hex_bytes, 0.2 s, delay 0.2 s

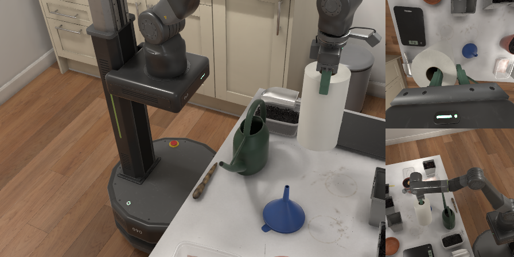R 283 684 903, 0 100 0, -32 0 -95, 32. Camera 1040, -4 67 74, 100 6 0

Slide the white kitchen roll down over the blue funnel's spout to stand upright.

7F381A7F4800800800BC3
